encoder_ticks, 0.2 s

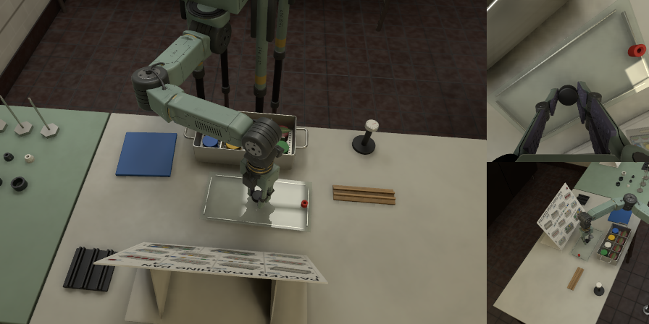R joints 4 101 -81 83 -80 100 -82, 673 352 41, 0 0 -100, 31 95 0, 32. Torso joints 610. Base. Camera 1162 516 933, -53 -22 -82, -39 92 0
2096,3195,1121,2993,1134,3183,1120,32,610,0,0,2048

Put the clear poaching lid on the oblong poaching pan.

2086,3226,1140,2964,1159,3211,1145,27,610,0,0,2048
